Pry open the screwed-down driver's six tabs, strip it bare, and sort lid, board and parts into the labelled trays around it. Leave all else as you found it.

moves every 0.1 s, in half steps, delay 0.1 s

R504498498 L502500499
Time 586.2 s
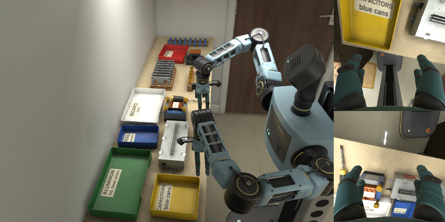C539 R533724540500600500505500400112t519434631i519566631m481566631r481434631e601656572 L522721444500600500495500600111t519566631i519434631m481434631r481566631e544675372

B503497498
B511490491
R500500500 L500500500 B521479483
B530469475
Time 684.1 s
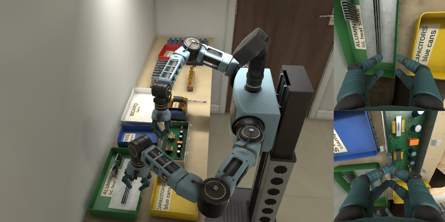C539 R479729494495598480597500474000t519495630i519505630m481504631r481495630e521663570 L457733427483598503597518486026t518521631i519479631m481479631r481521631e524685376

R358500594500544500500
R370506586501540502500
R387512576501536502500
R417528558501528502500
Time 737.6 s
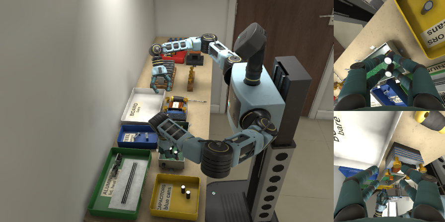C539 R482727576513582444597500523046t518469631i519531631m481531631r481469631e550684624 L493732464518596522436528428012t519514630i519485630m481486630r481514630e531666394

L477506363494420501500
L484518397494440501500
L489530428496458500500
L493528457
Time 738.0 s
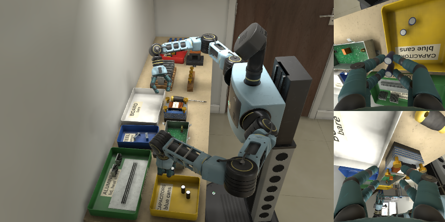C539 R482726576513582444597500523046t518469631i519531631m481531631r481469631e550684624 L488733442507597525474526407012t519514630i519485630m481486630r481514630e545670382

hold
hold
L501502497498498501500
hold
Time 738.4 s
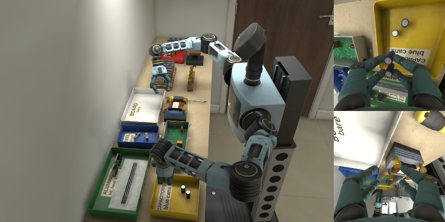C539 R482727576513582444597500523046t518469631i519531631m481531631r481469631e550684624 L487736437504597525484525405012t519514630i519485630m481486630r481514630e548672381

hold
L502498499
L502500499
L502506499
L500520500500498500500
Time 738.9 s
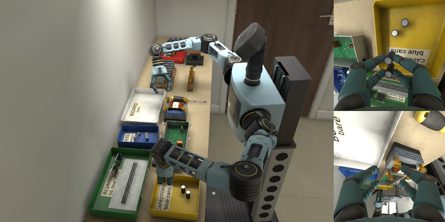C539 R482727576513582444597500523046t518469631i519531631m481531631r481469631e550684624 L487737437504597524484524404012t519514630i519485630m481486630r481514630e548672381

L500544500e487502506
L500566500e485514505
L500574500500498500500t500487495i500523488m500523489e486524502
L502570499
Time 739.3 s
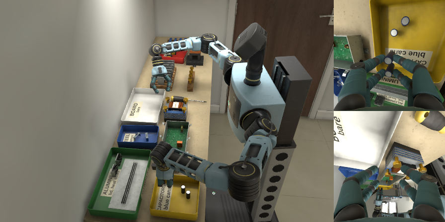C539 R482727576513582444597500523046t518469631i519531631m481531631r481469631e550684624 L487742437504597524485524404012t519514630i519485630m481486630r481514630e547673381

L502552499
L502536499t500489496i500517492m500517492r500482492
L502520499t500496499i500505498m500506498r500494498
Lt500501500i500498501m500499500r500501500
